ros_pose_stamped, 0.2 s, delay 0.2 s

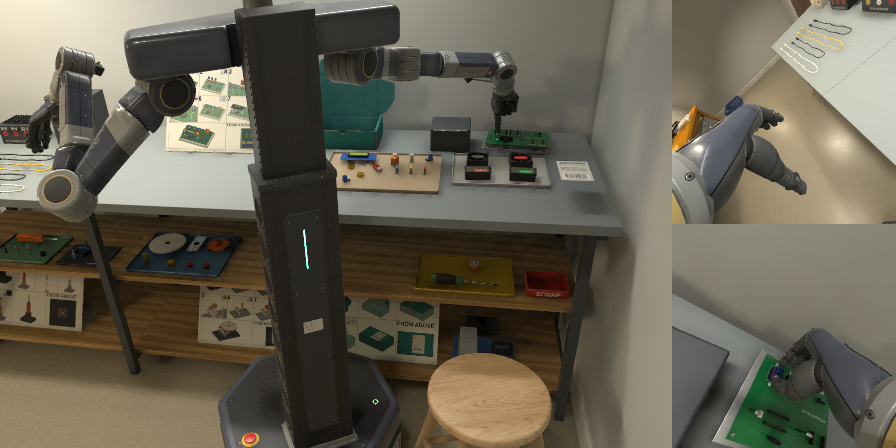R 329 -781 847, -7 1 -100, 78 -62 -6, 11, tips 14 27 124, 15 63 127, 7 44 65, -10 42 58, -22 41 53. L 273 469 1027, 0 0 -100, -58 -82 -1, 96, tips 15 12 123, 21 -106 124, 4 -106 125, -13 -107 122, -28 -104 102. Base. Camera -1222 243 1545, 83 -25 -50, -32 -95 -6
right_pose: {position: {x: 0.3292, y: -0.7810, z: 0.8470}, orientation: {x: -0.899, y: -0.436, z: 0.028, w: 0.018}}
right_gripper: {position: 0.0114}
right_thumb: {thumb_x: 0.0145, thumb_y: 0.0275, thumb_z: 0.1243}
right_index: {index_x: 0.0149, index_y: 0.0633, index_z: 0.1271}
right_middle: {middle_x: 0.0066, middle_y: 0.0444, middle_z: 0.0655}
right_ring: {ring_x: -0.0099, ring_y: 0.0421, ring_z: 0.0576}
right_little: {little_x: -0.0219, little_y: 0.0407, little_z: 0.0527}
left_pose: {position: {x: 0.2728, y: 0.4695, z: 1.0272}, orientation: {x: -0.953, y: 0.302, z: -0.001, w: 0.003}}
left_gripper: {position: 0.0960}
left_thumb: {thumb_x: 0.0150, thumb_y: 0.0120, thumb_z: 0.1231}
left_index: {index_x: 0.0211, index_y: -0.1057, index_z: 0.1242}
left_middle: {middle_x: 0.0040, middle_y: -0.1062, middle_z: 0.1253}
left_ring: {ring_x: -0.0125, ring_y: -0.1069, ring_z: 0.1215}
left_little: {little_x: -0.0281, little_y: -0.1044, little_z: 0.1022}
base: {forward: 0.0000, left: 0.0000, turn_left: 0.000}

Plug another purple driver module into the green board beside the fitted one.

right_pose: {position: {x: 0.3291, y: -0.7813, z: 0.8462}, orientation: {x: -0.899, y: -0.436, z: 0.028, w: 0.018}}
right_gripper: {position: 0.0172}
right_thumb: {thumb_x: 0.0153, thumb_y: 0.0246, thumb_z: 0.1246}
right_index: {index_x: 0.0149, index_y: 0.0692, index_z: 0.1253}
right_middle: {middle_x: 0.0066, middle_y: 0.0437, middle_z: 0.0733}
right_ring: {ring_x: -0.0099, ring_y: 0.0408, ring_z: 0.0634}
right_little: {little_x: -0.0217, little_y: 0.0400, little_z: 0.0580}
left_pose: {position: {x: 0.2728, y: 0.4692, z: 1.0274}, orientation: {x: -0.953, y: 0.302, z: -0.001, w: 0.002}}
base: {forward: 0.0000, left: 0.0001, turn_left: 0.000}
